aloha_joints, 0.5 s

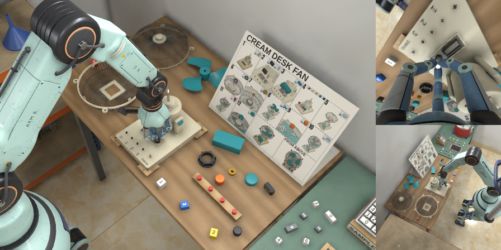R joints -2 34 112 0 25 -14, 441 18 71, 1 0 -100, 96 28 1, 7, tips 0 -12 146, 10 5 146, -10 5 146. Torso joints 278. Base. Camera 10 -602 1168, 39 43 -81, 74 -67 0
[-0.037, 0.597, 1.956, -0.004, 0.442, -0.245, 0.05, 0.000, -0.012, 0.146, 0.010, 0.005, 0.146, -0.010, 0.005, 0.146, 0.278, 0.000, 0.000, 0.000]

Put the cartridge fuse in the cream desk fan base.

[-0.045, 0.628, 1.927, -0.042, 0.457, -0.203, 0.00, 0.000, -0.005, 0.143, 0.001, 0.000, 0.141, -0.001, 0.000, 0.141, 0.278, 0.000, 0.000, 0.000]
